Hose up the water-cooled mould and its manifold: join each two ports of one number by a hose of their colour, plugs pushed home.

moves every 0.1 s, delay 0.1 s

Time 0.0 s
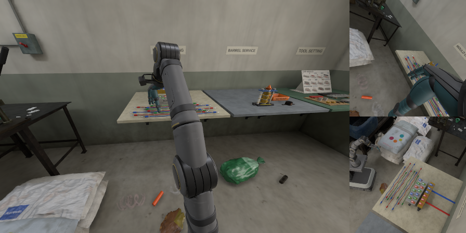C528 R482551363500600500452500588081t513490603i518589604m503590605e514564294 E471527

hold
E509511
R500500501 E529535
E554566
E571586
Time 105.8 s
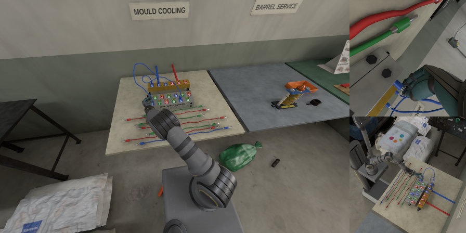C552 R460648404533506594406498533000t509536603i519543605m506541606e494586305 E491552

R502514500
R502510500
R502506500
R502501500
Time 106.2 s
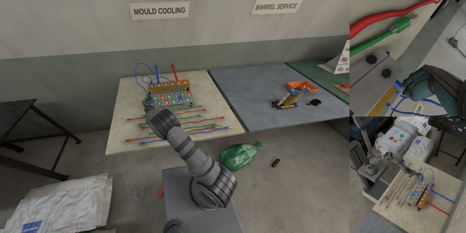C552 R460648404533507594406498533000t509536603i519543605m506541606e495586305 E491552

R502498500t509534478
R502497500i495482490
R502497500
R502497500
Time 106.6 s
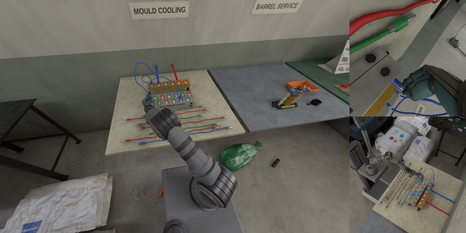C552 R460647403533508594406499533000t509537603i520543605m506542606e495584303 E491552

hold
hold
Rt508532479
R500499501t506523488i497488494m497486491
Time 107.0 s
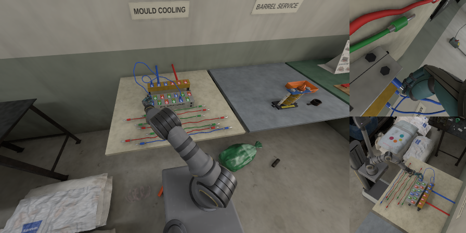C552 R460647403533509594406499533000t510537603i520544605m506542607e495584303 E491552

R500500501t504502498i499502499m499502497
R499501498t502487501i500511500m500513499
R499498485t502483502i499512500m499515499
R500494469499500500500t501484502i500511500m499514499
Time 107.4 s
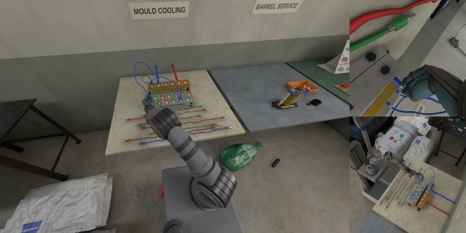C552 R460647404534508594406499534000t512535603i521548605m506546605e495584303 E491552

R510488455498501501500t500491501i499505500m499505500
R523485452495502503500t500498500i499501500
R536486464490504507500i499499500m500498500
R545490480485506510500t500502500
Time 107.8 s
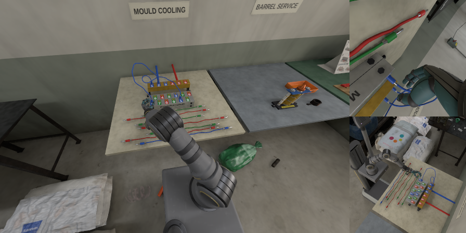C552 R463644391534511593406499534024t513521604i520557605m505558605e497575297 E491552

R549495495482507512500i500499500
R551497502481508513500
R553497505481509513500
R554497506481510513500
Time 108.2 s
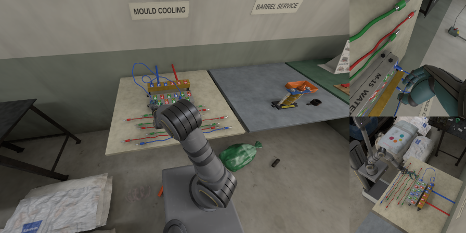C552 R479642385537532587409494541021t513522604i520556605m505556605e508563293 E491552

R556498506481510513500
R557500507482511513500
R559501507483512513500
R559503508483513512500
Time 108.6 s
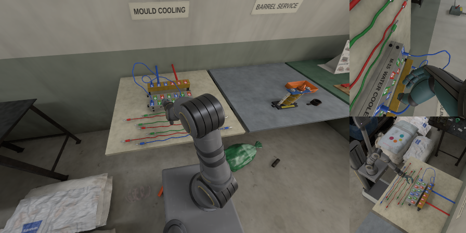C552 R498642387539556573416491553021t513523604i520556605m505556605e520557291 E491552

R559505508483513512500
R558507509484513512500
R556510509484513513500
R554513509485513514500
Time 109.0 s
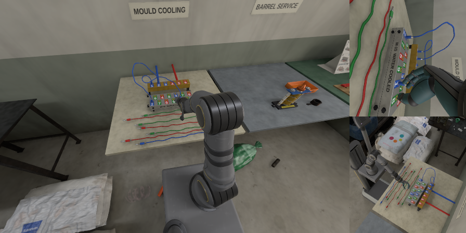C552 R518644388539575553426491567021t513523604i520556605m505556605e529555291 E491552

R552515509485514514500
R550516509486514515500
R547517510487513516500
R545518510488513517500
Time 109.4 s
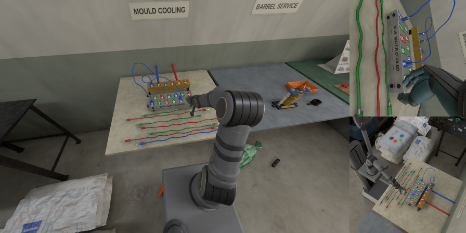C552 R536649390533589533439493579021t513523604i520556605m505556605e544558296 E491552

R543518510489512518500
R541519509489512518500
R536517508491511516500
R529515507492509513500
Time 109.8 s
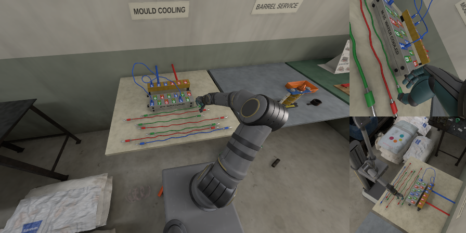C552 R550656393517597516453494588021t513523604i520556605m505556605e566568299 E491552

R518510505495506508500
R509506503
hold
hold
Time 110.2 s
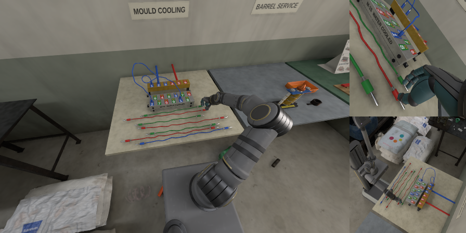C552 R558660394506600508461495592021t513523604i520556605m505556605e574575300 E491552

hold
hold
R500512502
R501524503499499499500
R501530503
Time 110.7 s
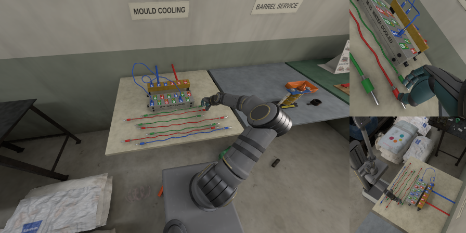C552 R558662394506600508461495592021t513523604i520556605m505556605e575575301 E491552

R500526503
R500517501
R499509501
hold
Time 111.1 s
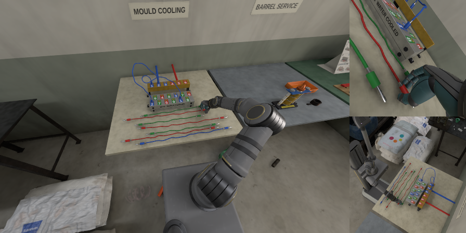C552 R559669395507600507461496592021t512522604i520556605m505556605e575580304 E491552

hold
R500504501t501502500i500497500m500498500
R500501501t501504500i500495500m500496500
R500500501i500495500m500496500
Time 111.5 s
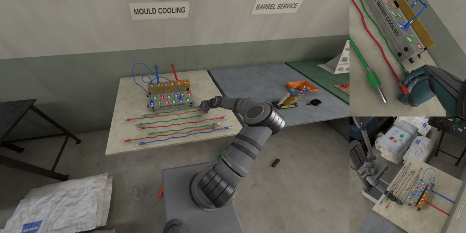C552 R559669395507600506461497592020t512522604i520555605m505555605e575580305 E491552

Ri500495500m500496500
R500500500t500505500i500495500m500496500
R500500499t500502500i500499500m500496500
R500501499t500499500m500496500
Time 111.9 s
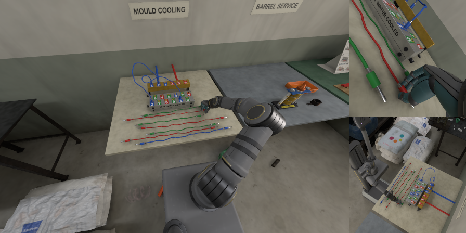C552 R559669395507600507461496592013t512525605i521550606m505550605e575580304 E491552

R499503500m500495500
R499504501t501502500i499497499m501500500
R499506500t501507499i499495499m500499499
R500508500t502511497i499494498m500498498
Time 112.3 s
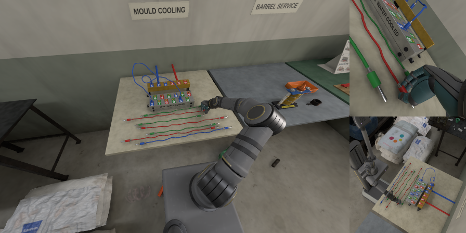C552 R559669395507600507461496592012t512524604i520550605m506548605e575579304 E491552

R500510500t502513497m499496498
Rt502512497
Ri499494498
hold
hold
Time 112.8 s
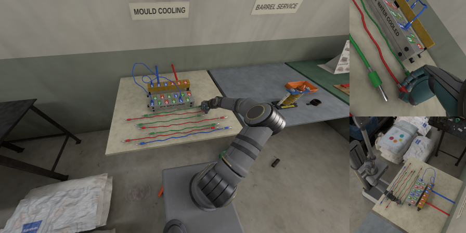C552 R559669395507600507461497592010t512526604i520549605m505548605e575580305 E491552

R500511502t502510498i499496499m500497499
R500512502t502508498m500498499
Rt502507498i499497499
R500513501
Rt502507499m500499500
Ri500498500
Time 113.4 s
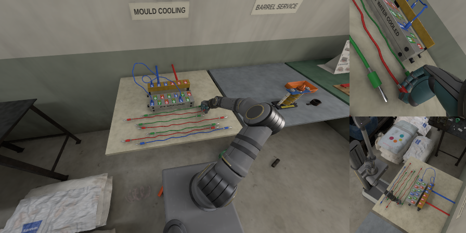C552 R559669395507600507461497592010t511525604i520548605m505547605e575580305 E491552

Rt502506500
Rt502506499
hold
R500512501t502508498m500498499
R500510501t503516496i499494498m500495497
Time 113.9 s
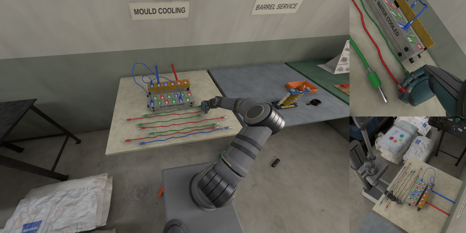C552 R559669395507600507461497592011t511524604i520548605m505548605e575580305 E491552

R500508500t504524492i498491496m500491495
R500507500t504526490i498489495
R500506500m499491495
R498499500
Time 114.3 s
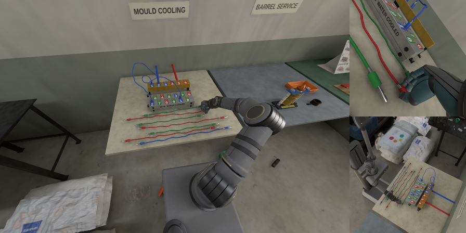C552 R559669395507600507461497592008t511526604i520547605m506547604e575579305 E491552

R495490500t504524491
R492475500
R491463499
R492470499
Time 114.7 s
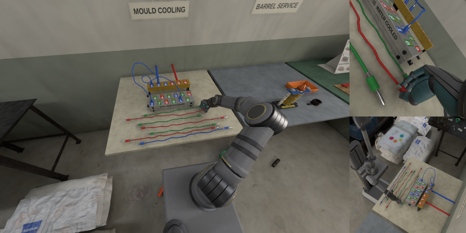C552 R557664394507600507461496592008t511527604i521548605m505547604e574577303 E491552

R496484500
R498495501
hold
hold
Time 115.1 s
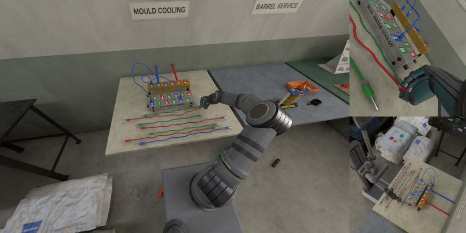C552 R556658394507600507461496592008t511527604i521548605m505547604e573573300 E491552

R494495499503505503500
R489489497505512506500
R484484494507517508500
R481482494507519509500
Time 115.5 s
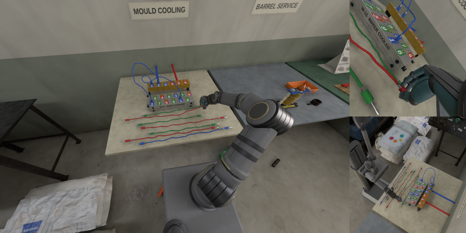C552 R553656393503599510468491594008t511527604i521548605m505547604e571571299 E491552

R480482493507520510500
R480481494508520511500
R479481494508520511500
R480481494509519511500
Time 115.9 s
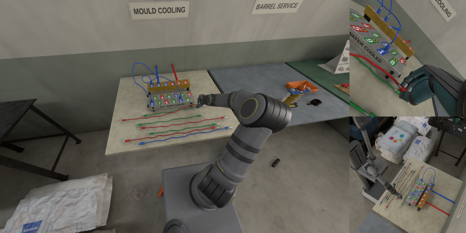C552 R547649391495598519493480598008t511527604i521548605m505547604e560562295 E491552

R479482494509519512500
R479483493510518513500
R479484494510517513500
R478484494511516513500
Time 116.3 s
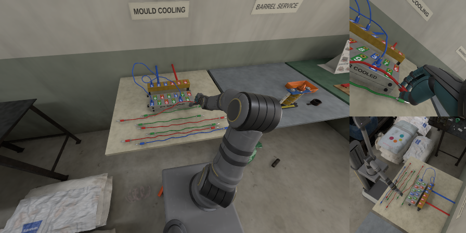C552 R539643389486594532518470594008t511527604i521548605m505547604e548556291 E491552

R478485494511516514500
R477486494511515515500
R476487494511514516500
R474488495511513517500
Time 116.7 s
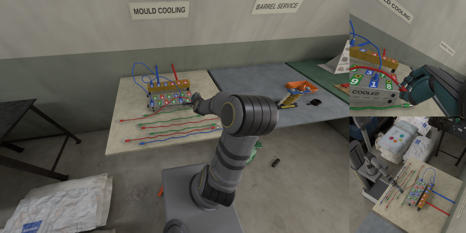C552 R531637387478585548541463584008t511527604i521548605m505547604e542553287 E491552

R473489496512512517500
R473491496512510518500e498502503
R473493497512509518500
R473493497511508519500i497488495m500490495
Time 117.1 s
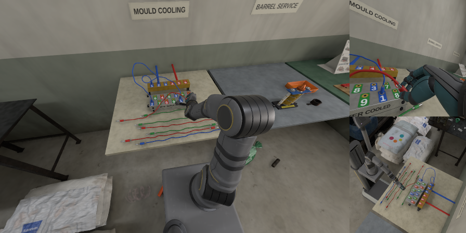C552 R522633386470572563559463571008t511527604i521548605m505547604e540553287 E491552

R471494498512508519500
R471495499512507520500
R471496501512506520500
R472497502512506520500
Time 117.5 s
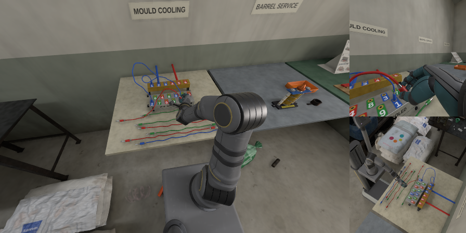C552 R512630385461554575574469560008t511527604i521547605m506547604e539555291 E491552

R472498503513506519500
R473499505513506519500
R474499507514505519500
R474499511513504519500
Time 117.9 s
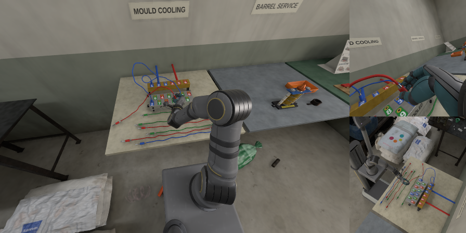C552 R503628387457532584584479551008t511527604i521547605m506547604e537559299 E491552

R476500522513504519500
R479501535511504517500
R488503551508503511500
R496503562
